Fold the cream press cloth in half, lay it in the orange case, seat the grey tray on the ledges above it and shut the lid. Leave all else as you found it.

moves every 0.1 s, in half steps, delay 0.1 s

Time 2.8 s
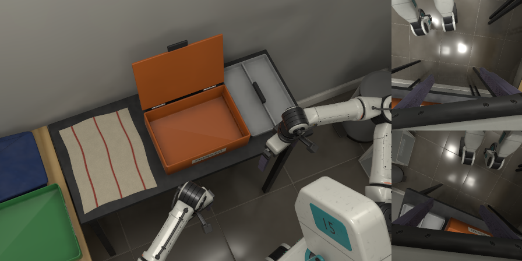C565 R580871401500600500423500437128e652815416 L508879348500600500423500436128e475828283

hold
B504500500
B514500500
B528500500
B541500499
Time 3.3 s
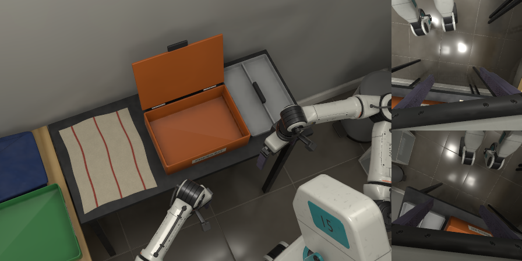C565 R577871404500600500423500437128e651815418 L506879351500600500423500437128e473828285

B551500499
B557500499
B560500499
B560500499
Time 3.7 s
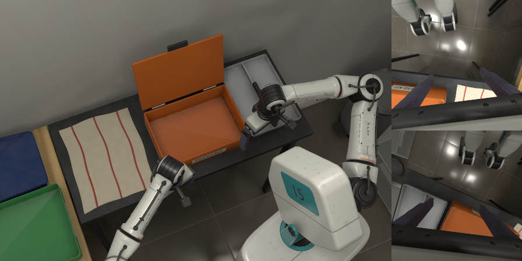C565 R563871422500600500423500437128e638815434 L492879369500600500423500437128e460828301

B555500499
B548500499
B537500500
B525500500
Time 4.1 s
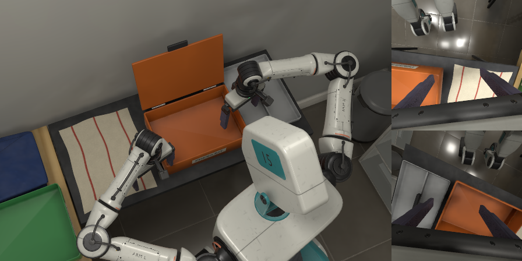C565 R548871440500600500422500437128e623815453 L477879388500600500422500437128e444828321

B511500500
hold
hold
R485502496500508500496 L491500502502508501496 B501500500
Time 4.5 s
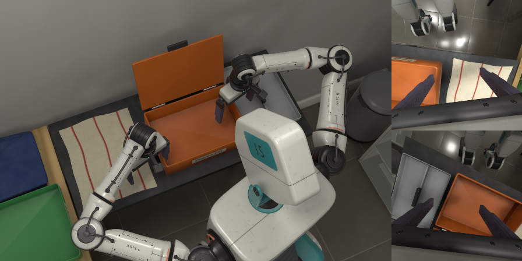C565 R546871444500600500422500437128e618815458 L474879391500600500422500437128e440828326

R467506493498518501488 L478502504502518499488
R452508487496528501500 L467504506502528499500
R445508483496534501481 L465502507502534499481
R439508481496536501500 L461502508504536499500
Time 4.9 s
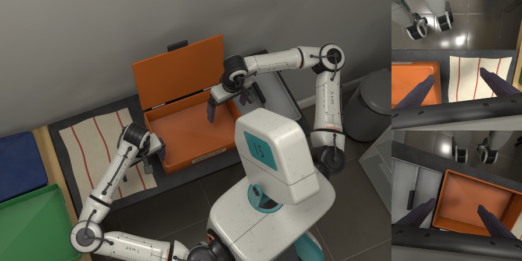C565 R538872442500600498413499450110e612815459 L469879392501600502413502450118e439829324

R434510482496536501492 L458504509504536499493
R435510480495538503500 L458504509504538499500
R437510481497538503493e451490491 L461502508504538499492
R436508483497536503500 L461502508504536501500
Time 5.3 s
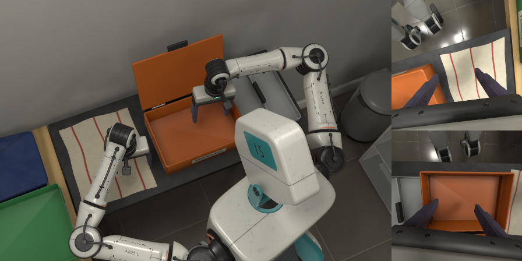C565 R524874438498600495403497477094e599814458 L460880394503600504403504477094e439831322

R434508482495536503493 L459504507506536502493
R434510482495538503500 L459504507506538500500
R436510483496538501492 L461502508504538499492
R436508483497536503500 L461502508504538499500
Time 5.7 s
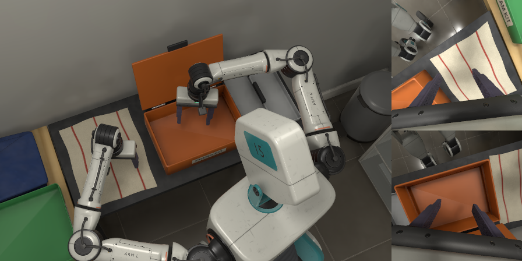C565 R509876434495600492400496506079e587813455 L451881396505600507400505505079e438832319

R436508483497536503493 L461504508504538499493
R436510483495536503500 L461502508504536501500e501494498
R434510482495536503492 L461502508504536501492
R434508484497538503500 L461502508504538499500
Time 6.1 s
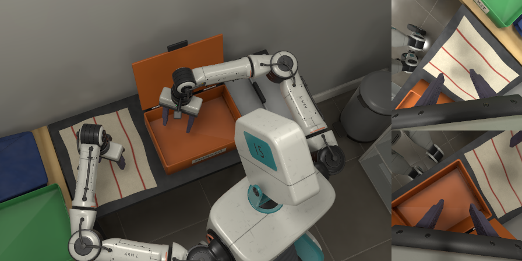C565 R495879430492599491406496533064e576814451 L442881397508599508406505533064e438833319

R434508482497538503492 L461504508504538499493
R436510483496536501500e451500468 L461504508506536500500
R436510485496536501493 L461502508506536500492
R436510483497538503500 L459502507504538501500
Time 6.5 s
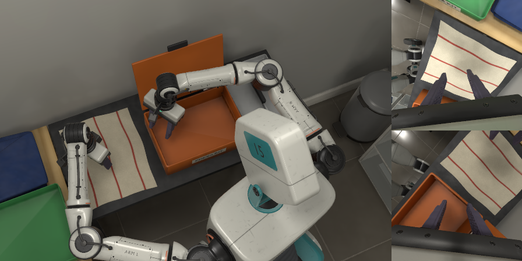C565 R481880426489599490419497559049e564815444 L434882399512599509419504558049e438833321

R436512483497538503496 L459506507504538501496
R441522488497536503500 L456518509504538501500
R451536491495536503500 L452534508504538499500
R459554497495536503500 L449552511504536499500
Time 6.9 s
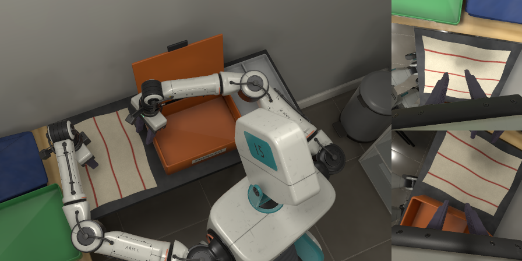C565 R468885423485599491439498579045e553817436 L424885401514599507439503579045e439833326

R466562501497536503500 L447562511506534502500
R475556501498530501500 L454556508504530501500
R484540500498520501500 L467542506504522501500
R492520500499510502500 L484522504
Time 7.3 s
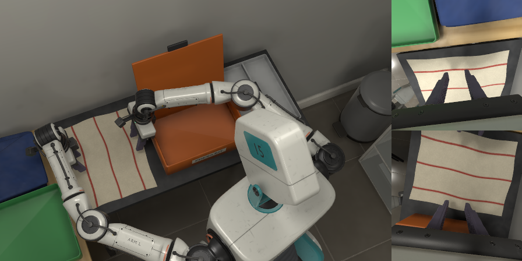C565 R461897422483598492460500592045e548824432 L414897403518598507460501592045e442837334

R498506499
L498500499499500502500
L498500499
hold
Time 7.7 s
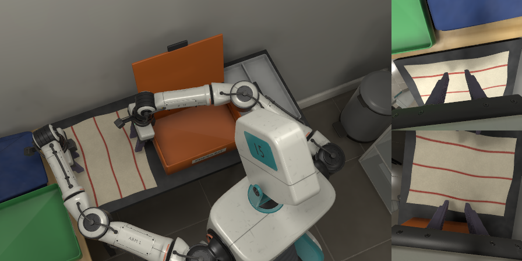C565 R461898422482598493462500593045e548826432 L413898403517598507462500593045e442838335

R500502500 L500502500
R498522501 L499522502
R496544501 L499544504
R496548501 L501548504
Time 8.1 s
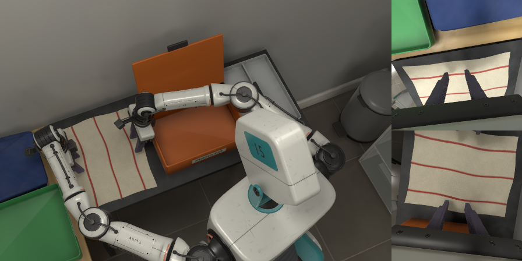C565 R460901422482598493462500593045e548827432 L413902403517598507462500593045e442839336

R498540501500500500460 L499538502500500500460
R500524500500500500460 L500522500500500500460
R500510500500500500460 L500510500500500500460
hold
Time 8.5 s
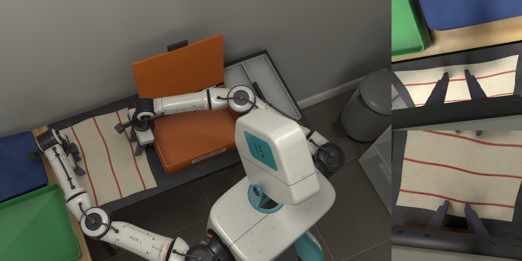C565 R460908423482598493462500593045e546831431 L412908403517598507462500593045e443843337

L500504500500500500490
R500504500500500500490 L500504500500500500491
R502504501500500500495 L499504498500500500495
hold
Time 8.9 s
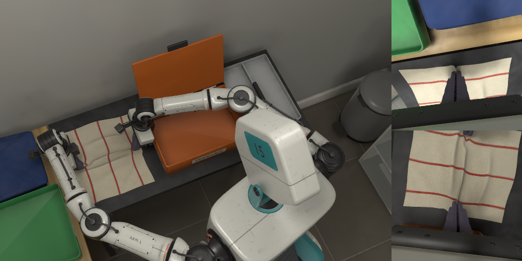C565 R460908423481598493462500593003e547831431 L413908404517598507463500593002e443843336

R502502501 L497502497
hold
R502502501501502498500
hold
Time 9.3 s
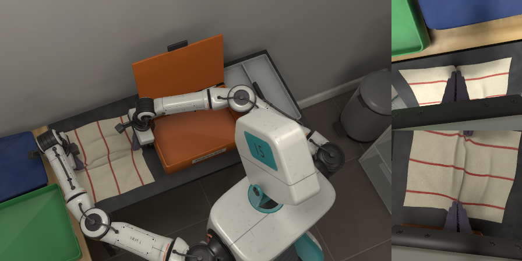C565 R460908423481598492462500593002e547831431 L413908404517598507463500593002e443843336

R502500501 L499500498
R502492501 L499492498
R502482501 L497482497
R504470501 L497470497
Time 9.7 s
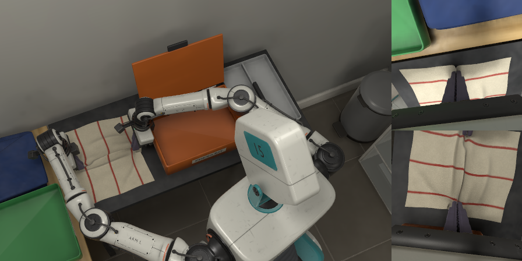C565 R460907422481598493463500593002e547831431 L413907404517598507463500593002e443843336

R504466501 L497466497
R502478501 L497476497
L496490499
Le500492500
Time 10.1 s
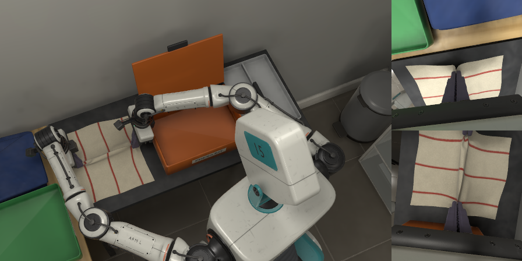C565 R460902422481598493463500593002e547828431 L413902403517598507463500593002e442841336

hold
hold
hold
hold
R504476499502500501500 L499474496501500502500
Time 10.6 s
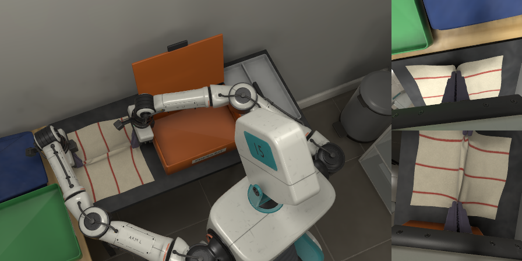C565 R460902422481598493463500593002e547828431 L413902404517598507463500593002e442840336

R505448495506500502500 L500446492505500503500
R508422494510500503500 L503420490509500505500
R510408492514500504500 L508408488511500505500
R516400494515500504500 L511396489515498506500e487464449
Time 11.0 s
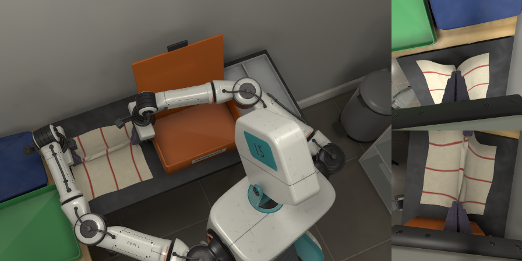C565 R461889421479598498463494593002e549821432 L414889402515598512463494593002e441837331

R520396495517500505500e522422489 L515394490517498507500e488462445
R522396496519498505500 L517392490519500507500
R523396498521498506500 L521392493521500508500
R529398502521500506500 L526394497520498510500
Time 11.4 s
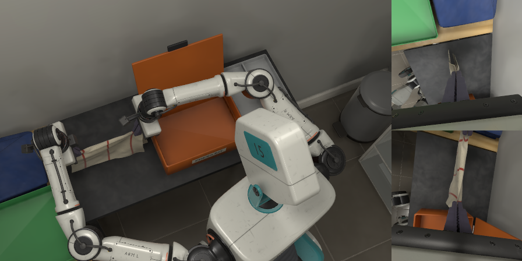C565 R465866420474596511462479590002e554805431 L418867401509596525463480591002e438829320

R538404506519500505500 L534400503518498509500
R558426524514500502500 L555422519513500506500
R577452544508500500500 L574448539510500503500e505478514
R587478555504500499500 L585476552e506482531
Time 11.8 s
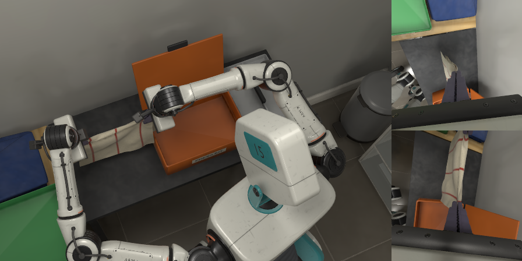C565 R475848423470593523463466587002e564792430 L428848404505593537464467587002e438824315

R592494558 L589490555e508488539
R591500560 L588498557e511486551
R591502560 L588500559
R591502560 L590500558499498502500
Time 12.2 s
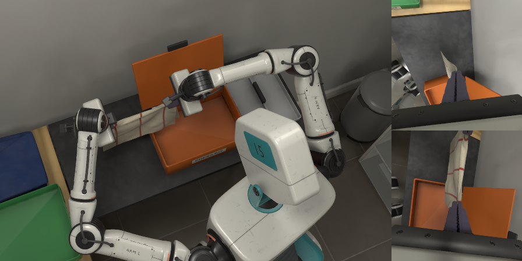C565 R494846436469592524463465586002e584789441 L447846416504592538464466587002e440821324

R591502560 L590498558
R591500560e593516523 L590498558
R591500560e593518517 L588500557
R590500558e590524512 L586500556
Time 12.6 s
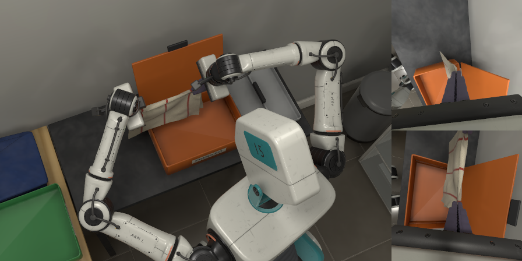C565 R514846449469592524463465586002e605793449 L467846429504593538463466587002e445818338

R587500555 L584498556
R572500547 L568498545
R551500533 L547498531e527486532
R526500517 L522500516
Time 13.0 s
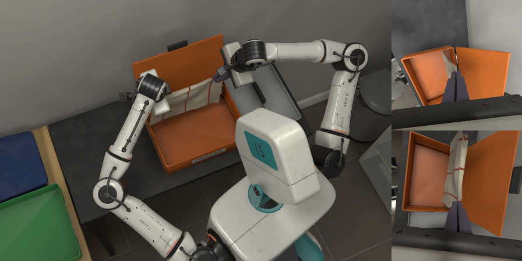C565 R531846460469592524463466586002e623799451 L484846440504593537464466587002e453816351

hold
hold
hold
hold
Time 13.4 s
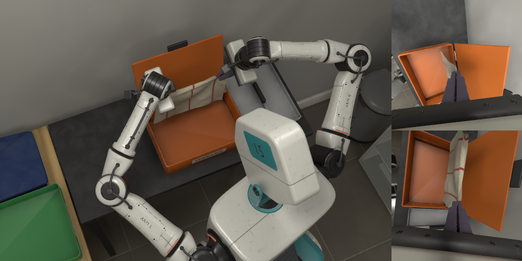C565 R533846461470592524463466586002e626801451 L486846441504592538463466587002e455814353

hold
hold
hold
hold
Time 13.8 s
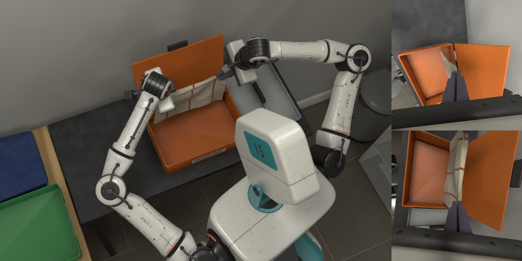C565 R533846461470592524463466586002e626801451 L486846441504592538463466587002e455815353

hold
hold
hold
hold
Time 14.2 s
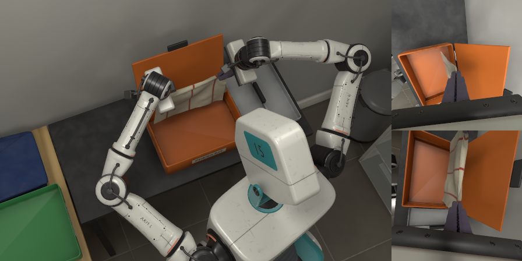C565 R533846461470592524463466586002e626801451 L486846441504592538463466587002e455815353

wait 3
R495522509 L492522506
R491546518 L490546516
R489568526 L485568525
R489578526 L485578525
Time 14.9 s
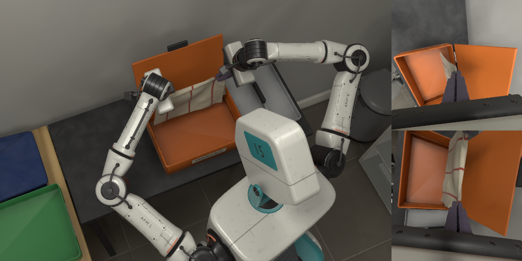C565 R532853464470592524463466586002e626803452 L485853444504592538463466587002e455817354

R495580509498500499500 L494580509
R505578489e504522507 L501578488498498499500e485534486
R513572468497500497500e507516504 L509572467496498499500
R518566455495500497500e507516504 L514566454494500498500
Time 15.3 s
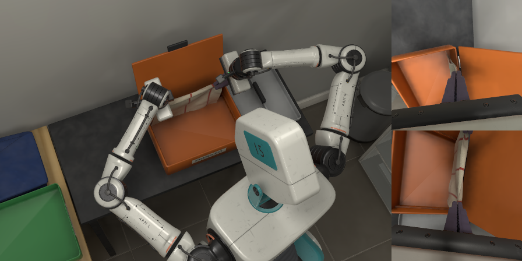C565 R532870464471593522463467587002e626809455 L485870444504593537462467587002e453826354

R520564449495500497500 L516564448492500498500
R520564449494500498500 L516564448492500498500
R520564449492500498500 L516564448492500498500
R522564450493502496500 L518564449492500498500
